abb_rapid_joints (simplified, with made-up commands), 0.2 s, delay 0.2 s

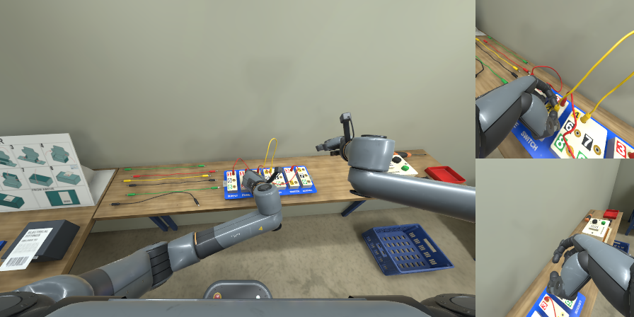R joints 18 102 -39 140 27 -58 161, 542 -304 234, 59 40 -70, 42 -89 -16, 7, tips 17 29 108, 25 63 109, 6 44 75, -13 40 66. L joints 23 5 -64 91 -28 -86 147, 530 -94 60, 55 -45 -70, -53 -84 12, 0, tips 15 -36 109, 25 -56 110, 6 -45 63, -14 -43 56. Torso joints 721. Base. Head 0 48. Camera 129 -1 624, 67 0 -74, 0 -100 0
T_ROB_R: MoveAbsJ [18.2,102.2,-39.1,139.6,26.9,-58.1,161.2], v10, fine, tool0;
T_ROB_R: g_MoveTo 7.2;
T_ROB_R: Set_thumb [17.4,29.5,107.5];
T_ROB_R: Set_index [25.4,62.6,108.6];
T_ROB_R: Set_middle [5.6,43.8,75.0];
T_ROB_R: Set_ring [-13.1,39.9,66.3];
T_ROB_L: MoveAbsJ [22.9,5.2,-63.9,90.6,-27.8,-86.0,146.6], v10, fine, tool0;
T_ROB_L: g_MoveTo 0.0;
T_ROB_L: Set_thumb [15.0,-36.2,108.6];
T_ROB_L: Set_index [24.7,-56.0,110.3];
T_ROB_L: Set_middle [5.6,-45.4,62.7];
T_ROB_L: Set_ring [-13.6,-43.5,56.0];
Set_torso [721.0];
Set_base [0.0,0.0,0.0];
Set_head [-0.1,47.9];

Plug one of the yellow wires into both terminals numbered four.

T_ROB_R: MoveAbsJ [18.4,101.9,-39.1,139.4,27.0,-58.3,160.9], v10, fine, tool0;
T_ROB_R: g_MoveTo 7.3;
T_ROB_R: Set_thumb [17.5,29.4,107.9];
T_ROB_R: Set_index [25.5,62.5,108.7];
T_ROB_R: Set_middle [5.6,44.0,74.6];
T_ROB_R: Set_ring [-13.3,39.9,66.2];
T_ROB_L: MoveAbsJ [22.8,5.3,-63.9,89.9,-27.7,-85.5,146.8], v20, fine, tool0;
T_ROB_L: g_MoveTo 0.4;
T_ROB_L: Set_thumb [22.3,-63.2,89.6];
T_ROB_L: Set_index [22.7,-31.0,89.3];
T_ROB_L: Set_middle [5.6,-45.6,62.8];
T_ROB_L: Set_ring [-13.6,-43.5,56.1];
